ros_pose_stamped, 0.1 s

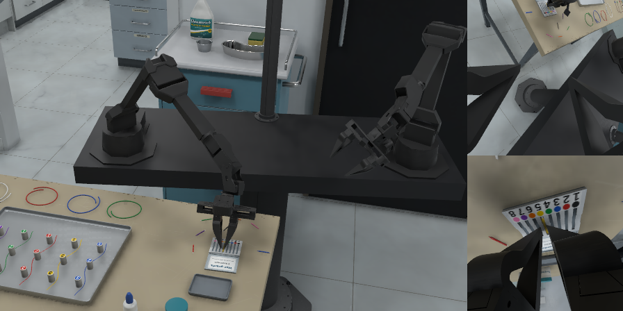R 487 -124 19, 43 -6 -90, 11 99 -2, 8. L 312 185 170, 17 -70 -70, -78 -53 34, 66. Camera 1564 -88 953, -85 -1 -52, -3 100 3
right_pose: {position: {x: 0.4869, y: -0.1241, z: 0.0187}, orientation: {x: 0.054, y: 0.974, z: -0.021, w: 0.221}}
right_gripper: {position: 0.0079}
left_pose: {position: {x: 0.3123, y: 0.1854, z: 0.1698}, orientation: {x: 0.842, y: -0.375, z: 0.236, w: 0.308}}
left_gripper: {position: 0.0660}

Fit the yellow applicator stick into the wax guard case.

right_pose: {position: {x: 0.4871, y: -0.1194, z: 0.0282}, orientation: {x: 0.032, y: 0.974, z: -0.010, w: 0.223}}
right_gripper: {position: 0.0080}
left_pose: {position: {x: 0.3124, y: 0.1851, z: 0.1700}, orientation: {x: 0.842, y: -0.374, z: 0.236, w: 0.309}}
